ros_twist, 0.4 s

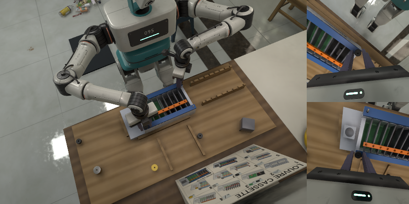R 504 -187 97, 0 0 -100, -6 100 0, 34. L 356 70 97, 0 0 -100, -73 68 0, 34. Base. Camera 842 -220 1006, -43 12 -89, 39 92 -7

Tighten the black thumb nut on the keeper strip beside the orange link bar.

right_twist: {linear: {x: 0.000, y: 0.000, z: 0.000}, angular: {x: 0.01, y: 0.00, z: 0.57}}
right_gripper: {position: 0.020}
left_twist: {linear: {x: 0.000, y: 0.000, z: 0.000}, angular: {x: 0.00, y: 0.00, z: 0.55}}
left_gripper: {position: 0.021}
cmd_vel: {linear: {x: 0.000, y: 0.000}, angular: {z: 0.000}}
